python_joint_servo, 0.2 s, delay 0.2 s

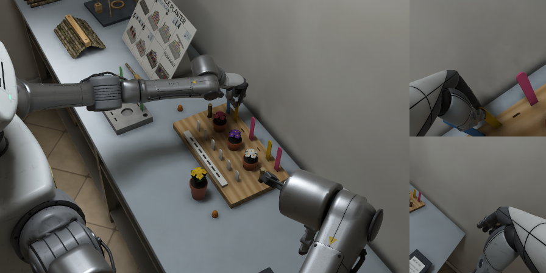R joints -1 101 23 105 -86 73 -160, 496 -459 515, 0 0 -100, 100 0 0, 104, tips 9 -10 133, 25 112 135, 7 113 135, -11 113 131. L joints 55 19 -38 42 33 -42 21, 882 216 115, 10 -1 -99, -99 14 -10, 0, tips 18 -45 133, 18 -57 135, 7 -47 76, -11 -43 68. Torso joints 891. Base. Camera -15 -723 1327, 43 53 -73, 79 -61 2
right.servo_j([-0.014, 1.756, 0.408, 1.838, -1.492, 1.281, -2.793])
right.gripper.move(0.104)
right.move_thumb(0.009, -0.010, 0.133)
right.move_index(0.025, 0.112, 0.135)
right.move_middle(0.007, 0.113, 0.135)
right.move_ring(-0.011, 0.113, 0.131)
left.servo_j([0.961, 0.336, -0.669, 0.726, 0.581, -0.726, 0.363])
left.gripper.move(0.000)
left.move_thumb(0.018, -0.045, 0.133)
left.move_index(0.018, -0.057, 0.135)
left.move_middle(0.007, -0.047, 0.076)
left.move_ring(-0.011, -0.043, 0.068)
torso.move(0.891)
base.move(0.000, 0.000, 0.000)

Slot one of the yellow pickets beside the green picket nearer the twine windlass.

right.servo_j([-0.015, 1.754, 0.408, 1.840, -1.495, 1.281, -2.792])
left.servo_j([0.962, 0.404, -0.676, 0.889, 0.585, -0.845, 0.420])
left.move_thumb(0.023, -0.084, 0.109)
left.move_index(0.027, -0.016, 0.107)
left.move_middle(0.007, -0.047, 0.071)
left.move_ring(-0.011, -0.044, 0.063)
torso.move(0.892)
